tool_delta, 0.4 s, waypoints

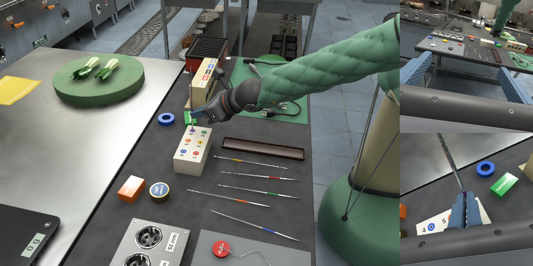R -20 545 761, -72 56 41, 49 -1 87, 4. L 813 354 224, -97 11 23, 23 1 97, 110. Camera 677, -1 63 77, 100 1 0

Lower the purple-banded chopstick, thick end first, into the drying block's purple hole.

R491499506500500500496 L500500500500500500500
